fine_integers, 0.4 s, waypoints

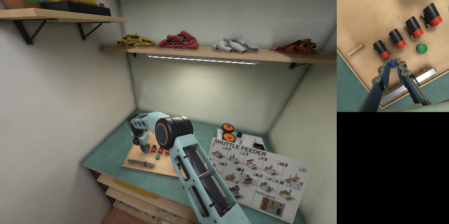R 475 502 61, 14 -3 -99, -18 -98 0, 19. Base. Camera 3 165 756, 78 28 -56, 33 -94 0
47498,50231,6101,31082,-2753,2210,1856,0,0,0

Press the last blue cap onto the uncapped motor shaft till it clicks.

49528,45918,18194,31057,-2761,2175,0,-3,6,3
